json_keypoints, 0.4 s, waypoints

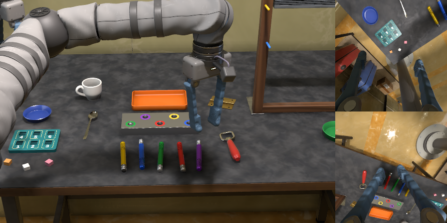R 531 -465 220, -5 -2 -100, -82 57 4, 32. L 532 37 279, 0 0 -100, -40 -92 0, 124. Camera -467 -793 905, 78 33 -53, 38 -92 -1
{"right": {"points": [537.7, -463.2, 339.9, 552.7, -480.0, 219.2, 509.7, -450.3, 221.0]}, "left": {"points": [532.2, 36.8, 399.3, 503.5, -29.1, 279.2, 561.1, 102.9, 279.3]}}

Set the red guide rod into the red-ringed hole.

{"right": {"points": [581.4, -428.6, 314.6, 597.6, -427.4, 192.8, 546.3, -436.6, 197.1]}, "left": {"points": [532.3, 37.0, 399.2, 503.7, -29.0, 279.2, 561.2, 103.0, 279.2]}}
